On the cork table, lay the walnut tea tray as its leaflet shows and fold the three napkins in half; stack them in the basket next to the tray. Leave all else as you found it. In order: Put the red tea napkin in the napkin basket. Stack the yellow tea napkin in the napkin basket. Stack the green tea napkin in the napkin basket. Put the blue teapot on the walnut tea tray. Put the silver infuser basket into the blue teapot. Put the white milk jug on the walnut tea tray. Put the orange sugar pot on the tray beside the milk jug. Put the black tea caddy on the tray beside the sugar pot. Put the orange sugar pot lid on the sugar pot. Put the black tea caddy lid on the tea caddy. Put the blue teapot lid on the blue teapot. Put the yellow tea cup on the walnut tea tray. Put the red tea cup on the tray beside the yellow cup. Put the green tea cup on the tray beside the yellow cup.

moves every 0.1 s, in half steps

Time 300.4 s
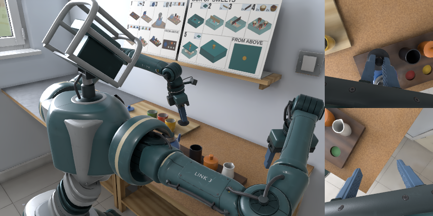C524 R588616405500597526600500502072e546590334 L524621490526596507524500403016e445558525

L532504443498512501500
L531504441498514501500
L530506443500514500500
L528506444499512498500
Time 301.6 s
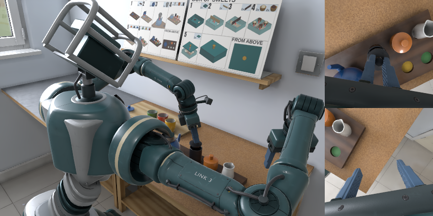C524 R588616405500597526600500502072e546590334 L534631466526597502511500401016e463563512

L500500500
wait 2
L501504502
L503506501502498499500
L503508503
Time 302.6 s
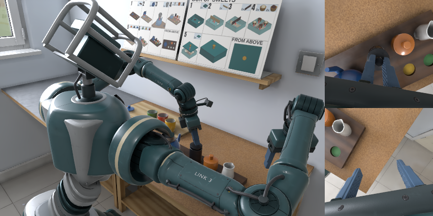C524 R588616405500597526600500502072e546590334 L535634466526596504512500401016e464564511

L500506500
L500506500
L500508500
L500508500
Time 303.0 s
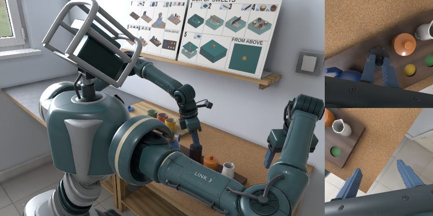C524 R588616405500597526600500502072e546590334 L535635466526596503512500401016e465565511

L500506500
L500506500
L500508500
L500500500
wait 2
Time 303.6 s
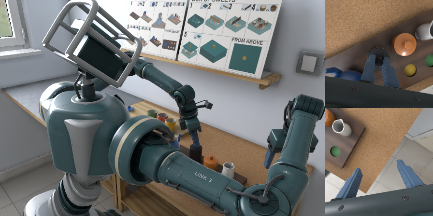C524 R588616405500597526600500502072e546590334 L535635466526596503512500401016e465565511

hold
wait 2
L500500500500500500510
L500500500500500500507
hold
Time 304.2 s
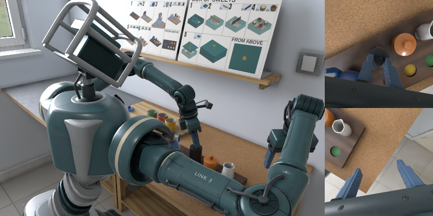C524 R588616405500597526600500502072e546590334 L535635466526596503512500401023e465565511

hold
L500500500500500500510
hold
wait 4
L501498502
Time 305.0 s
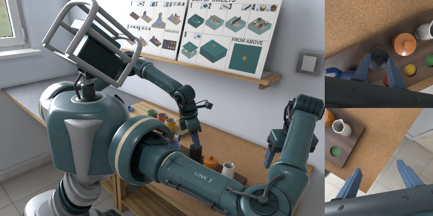C524 R588616405500597526600500502072e546590334 L535635466526596503512500401033e465565511

L500494500
L500488500
L498484501
L498478501
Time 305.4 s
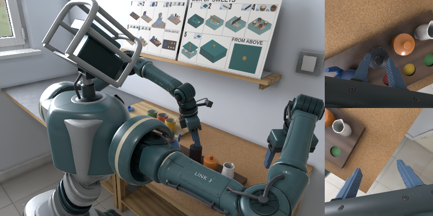C524 R588616405500597526600500502072e546590334 L535634466526596503512500401033e464564511

L500474500
L502474499
L500478500
L500480500
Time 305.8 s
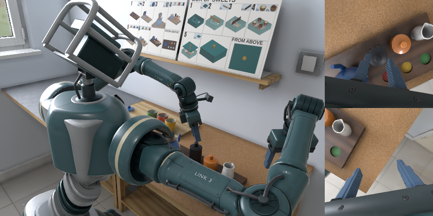C524 R588616405500597526600500502072e546590334 L535628466526596503512500401033e463562511

L500486500
L500492500
hold
hold
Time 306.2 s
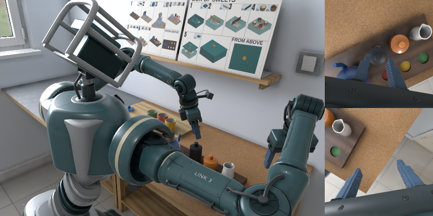C524 R588616405500597526600500502072e546590334 L535625466526596503512500401033e463561511

hold
L493496509
L486490523
L478484540
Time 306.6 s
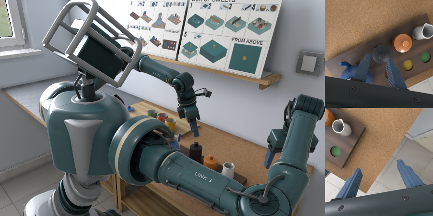C524 R588616405500597526600500502072e546590334 L533624470526596503512500401033e461560513

L469480550500500500503
L463478562
L458478568500498500500
L453488573500490500500
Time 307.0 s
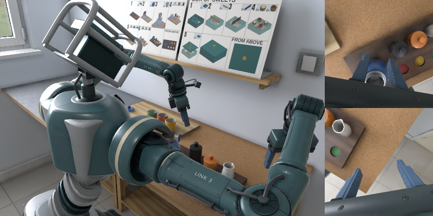C524 R588616405500597526600500502072e546590334 L524619484527596504513500401036e449559523

L449498572500482500500
L447504573500476500500e434492533
L446506571501474502500
L446506571501474502500
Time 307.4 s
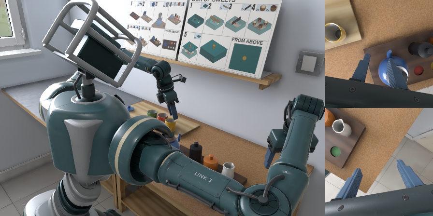C524 R588616405500597526600500502072e546590334 L513620497526596508529500404036e435558531

L446506571501476502500
L446506571500476500500
L446506571500476500500
L446506571501476502500
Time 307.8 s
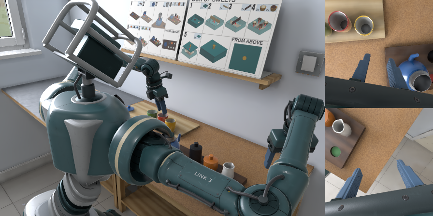C524 R588616405500597526600500502072e546590334 L501621513524596512546500411036e419561536

L446506571501476502500
L446506571500476500500e434510509
L445506574500474500500
L446506571501474502500
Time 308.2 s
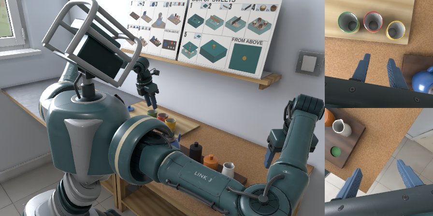C524 R588616405500597526600500502072e546590334 L487623531521596517564500423036e404564539

L445506570501476502500
L446506571500476500500
L444506572500476500500
L444506572500476500500e449516494
